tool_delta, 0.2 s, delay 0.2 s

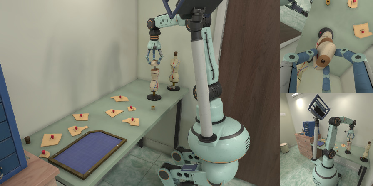R 98 359 1408, 2 100 0, -85 1 53, 46, tips 0 -33 147, 26 15 146, -26 15 146. Base. Camera 631, 0 39 92, 100 0 0

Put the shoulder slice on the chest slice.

R500501527501501500485t500512497i495492498m504492498 B500500500
